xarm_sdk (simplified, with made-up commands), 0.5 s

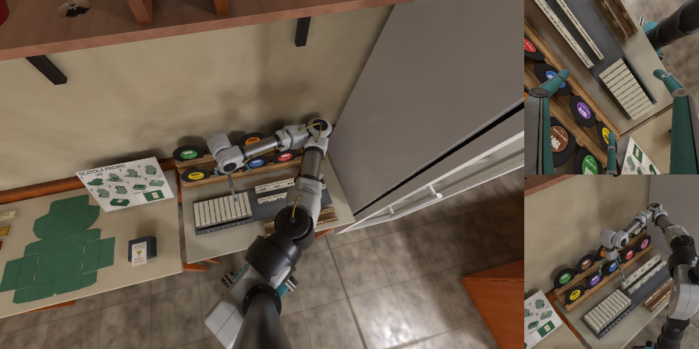R 386 -273 341, -7 -1 -100, 20 98 -3, 175, tips 0 -96 200, 83 48 200, -83 48 200. Base. Head -49 64. Camera 15 -56 1270, 29 -32 -90, -75 -66 0
arm.set_servo_cartesian([386.5, -272.9, 340.6, -178.5, -3.8, 168.2])
arm.set_gripper_position(850)
arm.move_thumb(0.0, -95.9, 199.6)
arm.move_index(82.9, 47.8, 199.6)
arm.move_middle(-82.9, 47.8, 199.6)
base.move(0.0, 0.0, 0.0)
head.move(-48.7, 64.2)

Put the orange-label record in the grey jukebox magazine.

arm.set_servo_cartesian([427.4, -353.3, 349.9, -178.9, -3.0, 169.6])
arm.set_gripper_position(653)
arm.move_thumb(0.0, -72.2, 199.8)
arm.move_index(62.7, 36.6, 199.9)
arm.move_middle(-62.8, 36.7, 199.9)
base.move(0.1, 0.2, 0.0)
head.move(-48.6, 64.2)
